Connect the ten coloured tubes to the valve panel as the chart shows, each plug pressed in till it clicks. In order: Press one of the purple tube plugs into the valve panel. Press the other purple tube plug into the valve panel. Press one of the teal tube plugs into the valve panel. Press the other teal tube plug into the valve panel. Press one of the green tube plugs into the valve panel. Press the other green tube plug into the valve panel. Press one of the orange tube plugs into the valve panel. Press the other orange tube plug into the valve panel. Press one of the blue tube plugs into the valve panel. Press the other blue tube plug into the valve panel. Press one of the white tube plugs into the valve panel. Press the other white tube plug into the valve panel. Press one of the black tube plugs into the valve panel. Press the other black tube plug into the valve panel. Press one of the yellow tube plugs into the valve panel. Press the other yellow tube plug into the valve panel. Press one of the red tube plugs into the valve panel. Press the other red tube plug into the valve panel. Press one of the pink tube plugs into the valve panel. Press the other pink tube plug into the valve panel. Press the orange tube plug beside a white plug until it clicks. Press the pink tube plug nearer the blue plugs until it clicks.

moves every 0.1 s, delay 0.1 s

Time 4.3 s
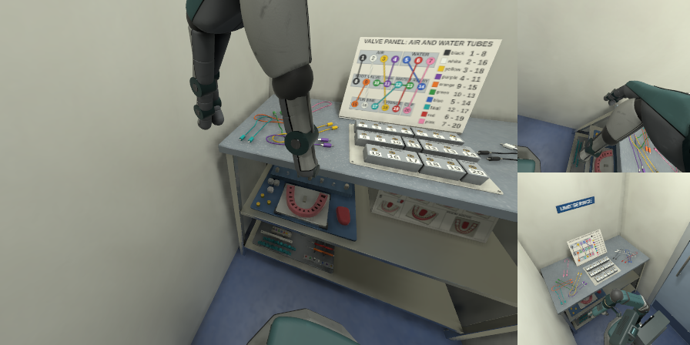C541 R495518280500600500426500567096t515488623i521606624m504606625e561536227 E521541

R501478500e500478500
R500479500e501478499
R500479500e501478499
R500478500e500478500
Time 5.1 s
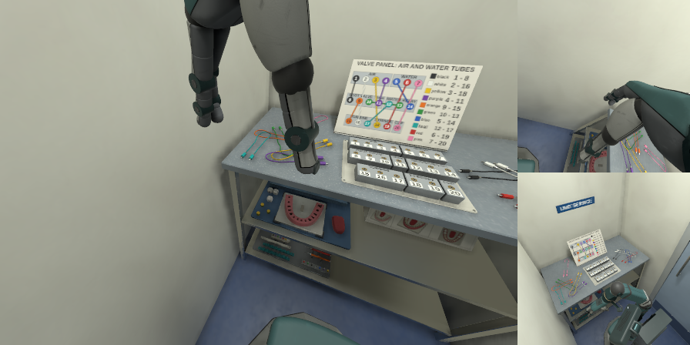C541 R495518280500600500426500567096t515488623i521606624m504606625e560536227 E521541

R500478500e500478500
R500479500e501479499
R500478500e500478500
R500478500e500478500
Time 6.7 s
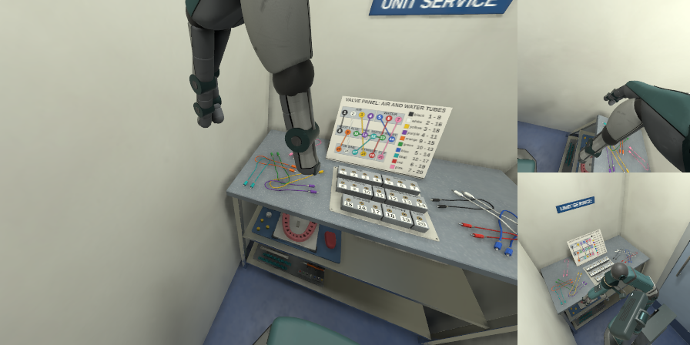C541 R495518280500600500426500567096t515488623i521606624m504606625e561536227 E521541

R500477500e500478500
R500478500e501478500
R500479500e501478499
R500478500e500478500
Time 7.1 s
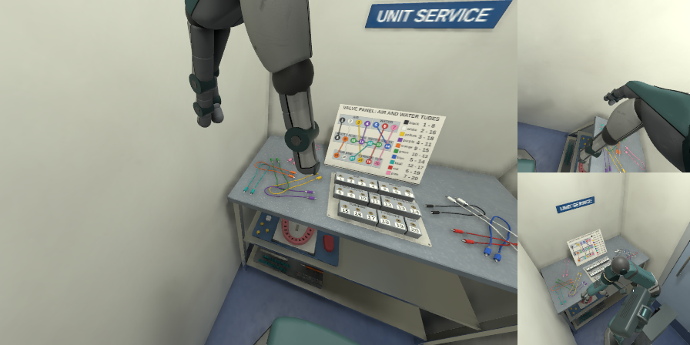C541 R495518280500600500426500567096t515488623i521606624m504606625e561536227 E521541

R500477500e499478500
R500478500e500478500
R501478500e500478500
R501479500e501479499
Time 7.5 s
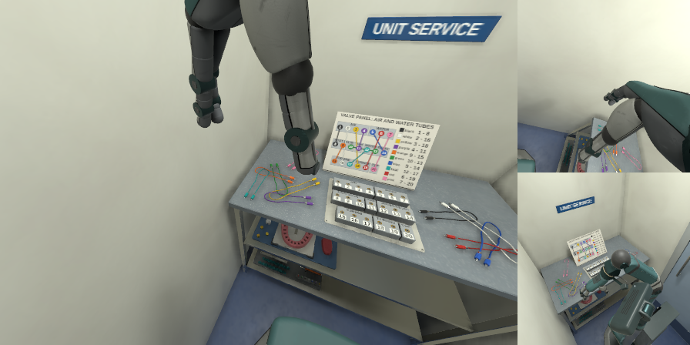C541 R495518280500600500426500567096t515488623i521606624m504606625e561536227 E521541

R500481500e502479498
R500484500e504479496
R500488500e504484497
R500491500e501490499
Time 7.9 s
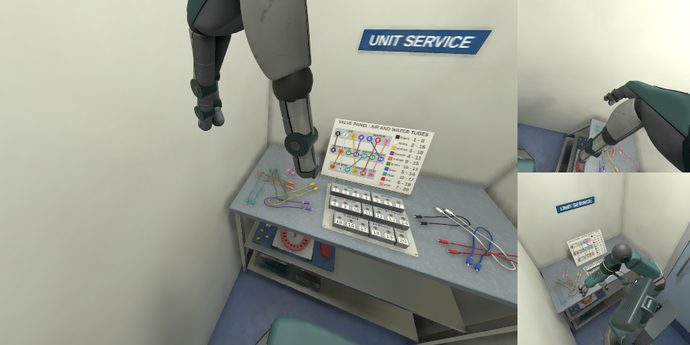C541 R495519280500600500426500567096t515488623i521606624m504606625e561536226 E521541

R500494500e500495500
hold
hold
hold
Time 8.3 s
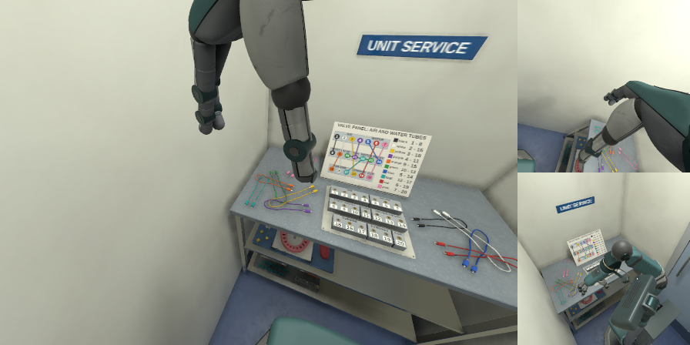C541 R495520280500600500426500567096t515488623i521606624m504606625e562536226 E521541

hold
R500499500
R500494500e500495500
R500487500e500487500
R500479500e499480501
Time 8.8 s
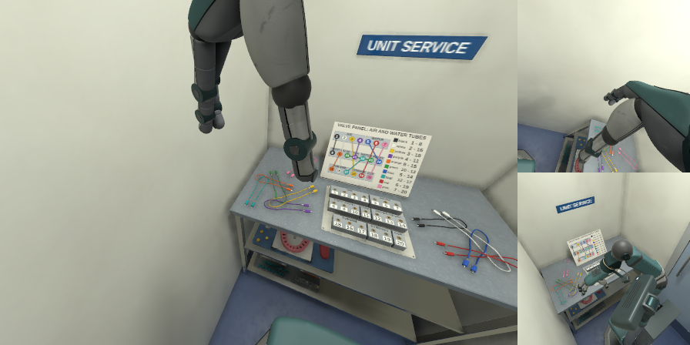C541 R495519280500600500426500567096t515488623i521606624m504606625e562536226 E521541

R501473500e497477503
R500472500e496476503
R500475500e498477502
R500479500e500478500
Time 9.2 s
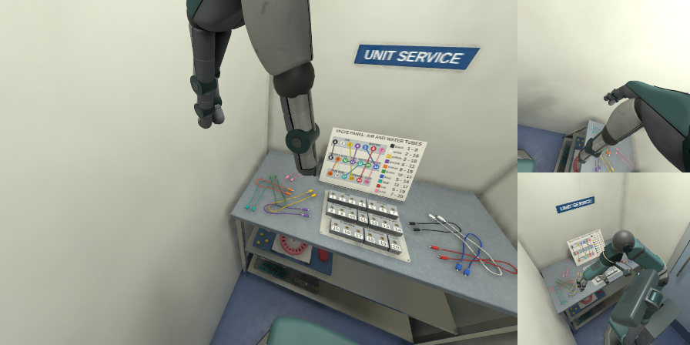C541 R495518280500600500426500567096t515488623i521606624m504606625e561536227 E521541

R500479500e501479499
R500478500e500478500
R500478500e500478500
R500483500e503479497
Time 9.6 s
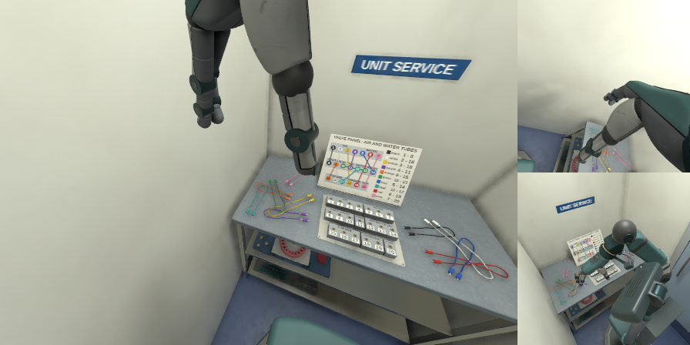C541 R495518280500600500426500567096t515488623i521606624m504606625e561536227 E521541

R500490500e505485496
hold
hold
hold
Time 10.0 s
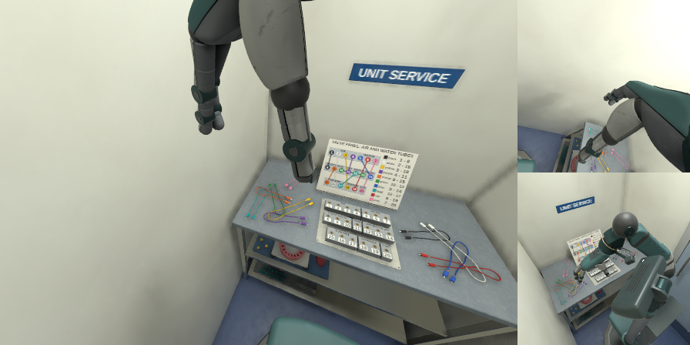C541 R495520280500600500426500567096t515488623i521606624m504606625e562536226 E521541

hold
hold
E490502
E465506
